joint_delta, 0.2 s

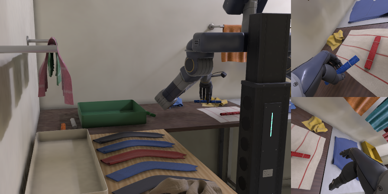R joints 92 62 -60 135 58 -104 40, 346 -344 173, 0 0 -100, 95 -32 0, 96, tips 15 -12 123, 21 106 124, 4 106 125, -13 107 122, -28 104 102. L joints 16 51 -65 103 31 -87 33, 464 -32 83, 0 0 -100, -86 52 0, 20, tips 16 -27 125, 21 -62 125, 4 -61 125, -12 -60 121, -28 -57 109. Torso joints 477. Base. Camera -1259 812 468, 95 -25 -19, -26 -97 0

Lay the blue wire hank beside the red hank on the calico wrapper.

R500500500500500500500500 L401512508472430449635485t499478493i499511496m500507497r500502499l501500500
